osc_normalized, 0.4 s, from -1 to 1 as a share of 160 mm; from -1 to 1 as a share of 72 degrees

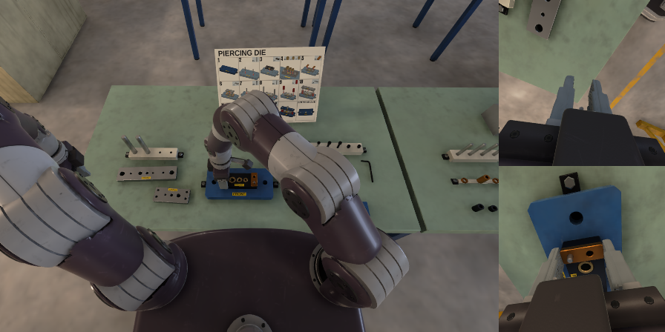R 401 87 918, 0 1 -100, 100 -2 0, 56. L 328 481 1074, -1 0 -100, -96 -29 1, 23. Base. Head -1 61. Camera 7 2 1722, 48 -1 -88, -1 -100 0

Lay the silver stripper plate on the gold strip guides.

[0.000, 0.000, 0.000, -0.002, 0.001, 0.001, -0.50, 0.000, 0.000, 0.000, 0.000, 0.000, 0.000, 0.51, 0.000, 0.000, 0.000, 0.000, 0.000]
